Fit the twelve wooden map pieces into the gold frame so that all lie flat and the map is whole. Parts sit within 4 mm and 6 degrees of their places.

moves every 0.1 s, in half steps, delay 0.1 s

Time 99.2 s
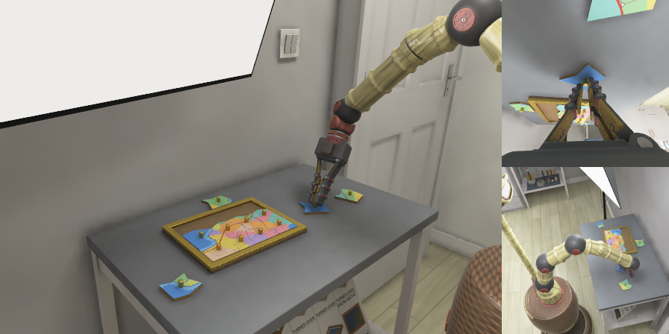C520 R552620511465584458577500436010e624497474

R502474499
R496460497500504500500
R490454494500510500500
R471458484502526499500
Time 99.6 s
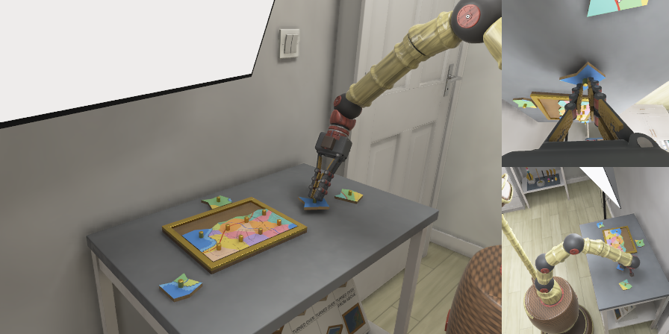C520 R552615511464584459575500434010e625495473

R445466475503548496500
R425474466504566495500
R414480463503574494500
R414484463503574494500
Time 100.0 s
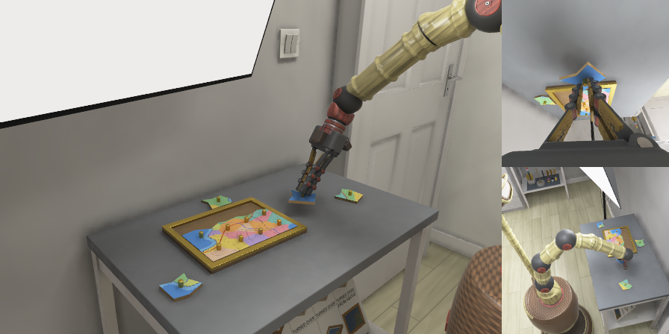C520 R540610506455586475549500413010e627489463

R415490464502572492500
R421492468501568493500
R430494472500560496500
R438494474501554497500
